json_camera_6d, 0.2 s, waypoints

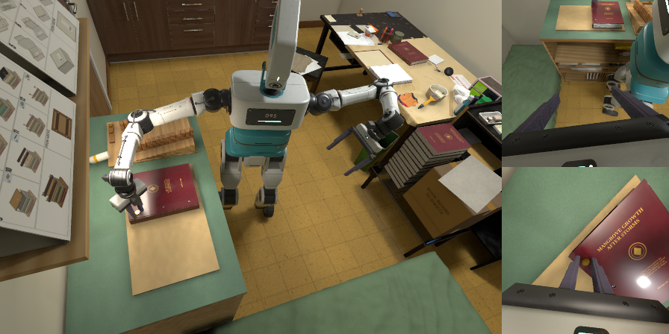R -473 186 1149, -12 58 81, 57 -62 53, 27. L 376 -30 1187, -66 58 49, -41 -81 41, 128. Base. Camera 1151, 12 -58 -80
{"right": {"position": [-0.473, 0.186, 1.149], "rotation": [-0.810, -0.526, 0.259, 0.574, -0.623, 0.532], "gripper": 0.027}, "left": {"position": [0.376, -0.030, 1.187], "rotation": [-0.633, -0.069, -0.772, -0.413, -0.813, 0.411], "gripper": 0.128}, "base": [0.000, 0.000, 0.000]}

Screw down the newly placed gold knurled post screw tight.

{"right": {"position": [-0.473, 0.186, 1.148], "rotation": [-0.954, 0.156, -0.255, -0.274, -0.798, 0.536], "gripper": 0.027}, "left": {"position": [0.375, -0.029, 1.187], "rotation": [-0.635, -0.068, -0.770, -0.414, -0.811, 0.414], "gripper": 0.128}, "base": [0.000, 0.000, 0.000]}
